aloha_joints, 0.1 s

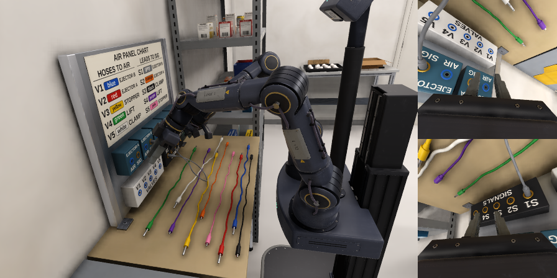R joints -27 35 3 89 -68 62 93, 585 -109 984, 57 -36 -74, 54 84 0, 30. L joints -15 22 4 88 -58 55 74, 594 212 1055, 59 27 -76, -52 85 -10, 30. Torso joints 431. Base. Camera 212 873 1441, 24 -88 -42, -97 -23 -7
[-0.261, 0.381, 0.075, 1.528, -1.016, 0.965, 1.290, 0.27, -0.465, 0.619, 0.061, 1.556, -1.187, 1.078, 1.631, 0.27, 0.431, 0.000, 0.000, 0.000]

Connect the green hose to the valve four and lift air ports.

[-0.274, 0.423, 0.010, 1.542, -1.085, 1.004, 1.446, 0.27, -0.460, 0.642, 0.023, 1.512, -1.150, 1.156, 1.706, 0.27, 0.431, 0.000, 0.000, 0.000]
